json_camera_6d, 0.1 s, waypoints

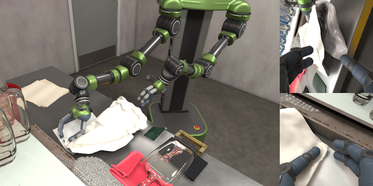R -299 177 831, -37 80 -47, -89 -44 -6, 22, tips 0 -20 146, 12 20 146, -12 20 146. L 11 46 985, -72 66 -21, 11 41 91, 48, tips 0 34 146, 12 -31 147, -12 -31 147. Camera 1403, 7 -83 -55
{"right": {"position": [-0.299, 0.177, 0.831], "rotation": [0.257, -0.395, -0.882, -0.894, -0.443, -0.061], "gripper": 0.022, "thumb": [0.000, -0.020, 0.146], "index": [0.012, 0.020, 0.146], "middle": [-0.012, 0.020, 0.146]}, "left": {"position": [0.011, 0.046, 0.985], "rotation": [-0.687, -0.628, 0.366, 0.108, 0.409, 0.906], "gripper": 0.048, "thumb": [0.000, 0.034, 0.146], "index": [0.012, -0.031, 0.147], "middle": [-0.012, -0.031, 0.147]}}

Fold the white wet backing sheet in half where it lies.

{"right": {"position": [-0.299, 0.183, 0.835], "rotation": [0.253, -0.392, -0.885, -0.895, -0.442, -0.060], "gripper": 0.026, "thumb": [0.000, -0.024, 0.147], "index": [0.012, 0.020, 0.146], "middle": [-0.012, 0.020, 0.146]}, "left": {"position": [-0.009, 0.032, 0.993], "rotation": [-0.613, -0.407, 0.677, 0.297, 0.676, 0.675], "gripper": 0.046, "thumb": [0.000, 0.032, 0.146], "index": [0.012, -0.031, 0.146], "middle": [-0.012, -0.031, 0.147]}}
